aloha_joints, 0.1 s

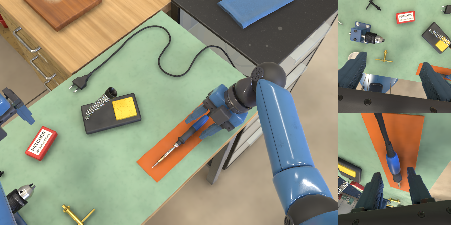R joints 41 15 70 39 -91 -142, 492 -391 42, 35 52 -77, -90 -3 -43, 44. L joints -24 49 69 0 -112 -155, 647 -40 310, 10 -5 -99, 2 -100 5, 94. Torso joints 805. Camera 282 -67 867, 31 -33 -89, -72 -70 0
[-0.424, 0.864, 1.211, 0.000, -1.959, -2.697, 1.00, 0.720, 0.261, 1.229, 0.678, -1.588, -2.474, 0.46, 0.805]

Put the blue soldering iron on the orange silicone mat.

[-0.424, 0.864, 1.211, 0.000, -1.959, -2.697, 1.00, 0.752, 0.227, 1.371, 0.681, -1.693, -2.431, 0.54, 0.805]
